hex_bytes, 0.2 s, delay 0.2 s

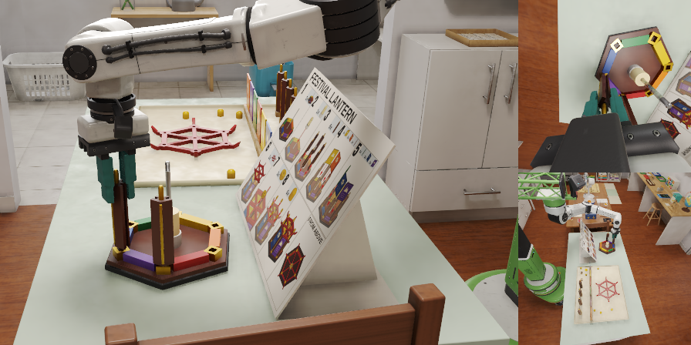R -208 422 904, 0 100 -1, 85 0 53, 22. Base. Camera 557, 1 39 92, 100 -2 0

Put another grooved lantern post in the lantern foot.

80080A805800800800FEE800800800
